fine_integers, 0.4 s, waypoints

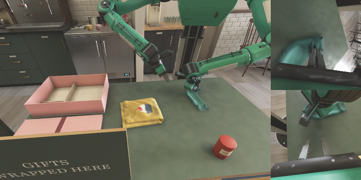R 440 -176 120, -17 55 -82, 96 29 -1, 30. L 379 8 33, -48 35 -81, -64 49 59, 3. Base. Camera 1126 -215 541, -77 -18 -61, -22 98 -2
44046,-17577,11960,-15561,-20837,-4848,2974,37913,813,3301,12260,-24544,-7977,283,0,0,0

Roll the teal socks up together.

44054,-17584,11970,-15565,-20840,-4841,2974,38026,718,3128,13192,-26130,-4990,1180,-13,18,3
